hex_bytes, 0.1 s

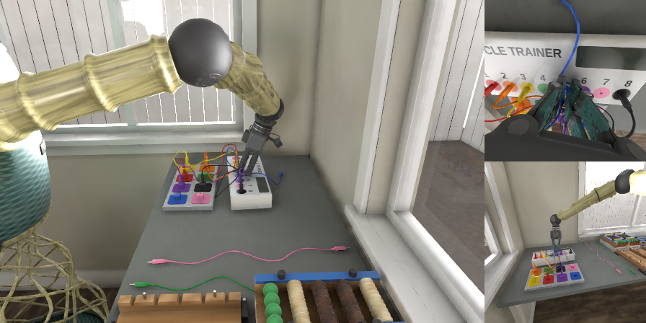R 4 488 1029, -35 94 6, -19 -1 -98, 11. Camera 574, -1 41 91, 100 2 0

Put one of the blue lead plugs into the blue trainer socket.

8047FF807800800800FFF
